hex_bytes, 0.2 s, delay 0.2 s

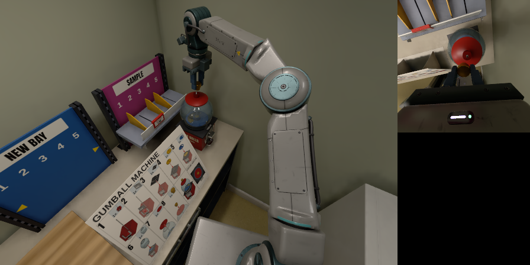R -5 403 612, -1 100 0, 66 0 75, 31. Base. Head 15 49. Camera 766, 0 75 66, 100 0 0

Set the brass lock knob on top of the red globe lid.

862854882800800800FF3800800800800800
